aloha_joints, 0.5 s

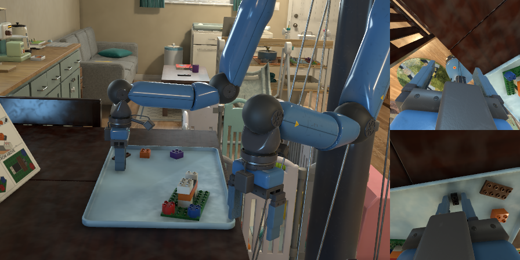R joints 22 12 84 0 -96 14, 481 -378 18, 0 0 -100, -60 -80 0, 31. L joints 0 17 91 0 -109 0, 536 217 100, 0 0 -100, 0 -100 0, 94. Torso joints 843. Base. Camera 1182 784 547, -62 -73 -29, -77 64 4
[0.004, 0.303, 1.594, 0.001, -1.898, -0.003, 1.00, 0.386, 0.209, 1.467, 0.002, -1.672, 0.252, 0.33, 0.843, 0.000, 0.000, 0.000]

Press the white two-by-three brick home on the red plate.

[0.004, 0.303, 1.594, 0.001, -1.898, -0.003, 1.00, 0.385, 0.216, 1.491, 0.000, -1.711, 0.107, 0.33, 0.843, 0.000, 0.000, 0.000]
